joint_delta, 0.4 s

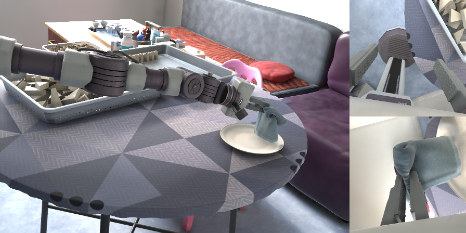R joints 63 75 -74 32 -9 -16 10, 474 -962 870, 45 -84 -31, -15 27 -95, 9. L joints 157 2 -124 111 -34 53 -155, 377 -13 1018, 0 0 -100, 0 -100 0, 104. Torso joints 556. Camera -692 -863 1347, 89 14 -43, 20 -98 10

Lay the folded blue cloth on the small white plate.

R492513511525453500517496 L501501501502500500501500
